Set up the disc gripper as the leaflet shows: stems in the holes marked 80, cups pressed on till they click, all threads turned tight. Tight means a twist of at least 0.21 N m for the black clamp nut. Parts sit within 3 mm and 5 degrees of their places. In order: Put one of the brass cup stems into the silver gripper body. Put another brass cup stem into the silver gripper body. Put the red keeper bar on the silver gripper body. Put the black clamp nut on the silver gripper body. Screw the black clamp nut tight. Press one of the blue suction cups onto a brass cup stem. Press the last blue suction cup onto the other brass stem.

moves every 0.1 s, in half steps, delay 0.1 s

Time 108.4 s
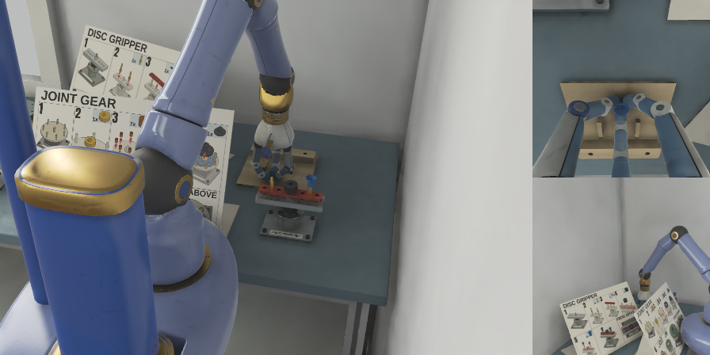C534 R511708562500600500426500568009t500488646i511506646m489505646e491584513

R500480500t500514493i481490488m520490487
R500458500t500518490i477487484m524488483
R502436499i476487483m524487482
R503418496
R505404493
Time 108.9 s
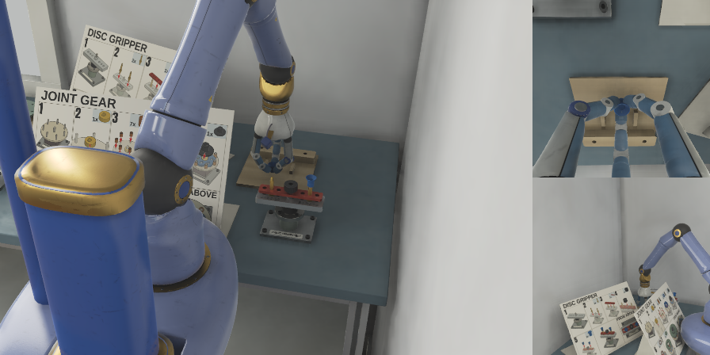C534 R511700561500600501427500568008t500489645i511506646m490506646e489579509

R509400486498498501500
R515406474
R524420460
R530448443
R534476427
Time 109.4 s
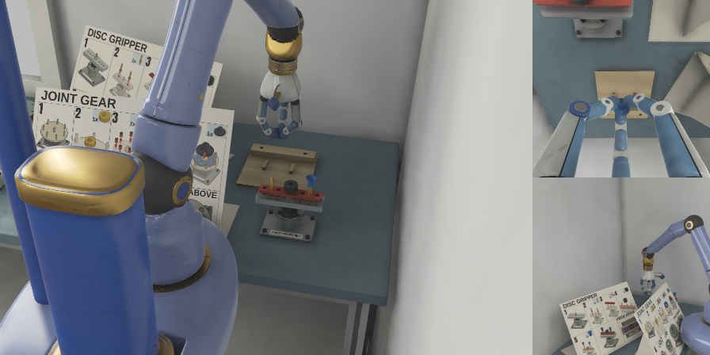C534 R515674555500600500426500567007t500489645i511506646m490505646e483569494

R519492413
R498498403
R476500409
R461502423
R461508439
